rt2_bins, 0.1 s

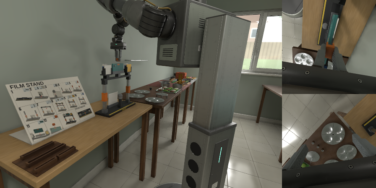R 543 -250 370, 0 0 -100, 0 100 0, 110. L 597 179 390, 0 0 -100, 85 53 0, 17. Camera -523 673 417, 82 -52 -23, -53 -85 4

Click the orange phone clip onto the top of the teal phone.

0 128 128 128 128 128 128 0 128 128 127 128 128 128 255
